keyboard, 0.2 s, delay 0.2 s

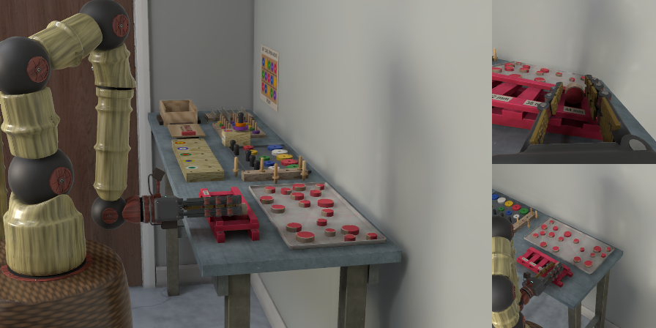R -31 534 1583, 98 0 19, 19 -25 -95, 46. Base. Camera 600, 0 27 96, 100 -1 0

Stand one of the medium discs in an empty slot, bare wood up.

> d1 r12
